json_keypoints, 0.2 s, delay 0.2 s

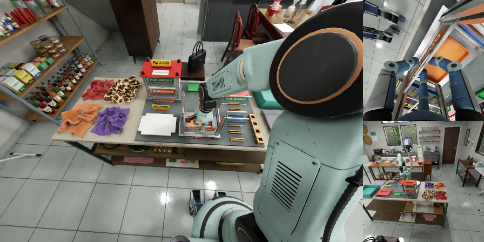R 392 123 928, -3 1 -100, 100 1 -3, 23, tips 0 -20 147, 17 10 146, -17 10 146. Base. Camera 44 213 1507, 55 3 -84, 5 -100 0
{"arm": {"points": [396.2, 121.7, 1048.4, 370.6, 123.0, 929.2, 413.9, 123.4, 927.7], "thumb": [0.0, -19.9, 146.6], "index": [17.3, 9.9, 146.4], "middle": [-16.5, 9.6, 146.3]}, "base": [0.0, 0.0, 0.000]}

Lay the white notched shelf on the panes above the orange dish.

{"arm": {"points": [396.3, 121.7, 1095.5, 370.7, 123.0, 976.3, 413.8, 123.4, 974.8], "thumb": [0.0, -20.3, 145.9], "index": [16.9, 9.9, 146.4], "middle": [-16.5, 9.7, 146.4]}, "base": [-0.1, 0.0, 0.000]}
